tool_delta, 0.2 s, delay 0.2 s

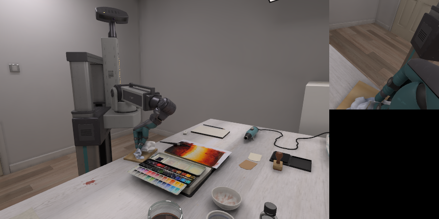R -122 337 782, -12 93 -34, -94 1 34, 0, tips 16 41 122, 22 54 121, 4 49 124, -12 47 120, -28 50 106. Camera 383, 0 20 98, 100 0 0

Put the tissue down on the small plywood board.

R493503506500499500500t501518492i499491497m501494496l500500500
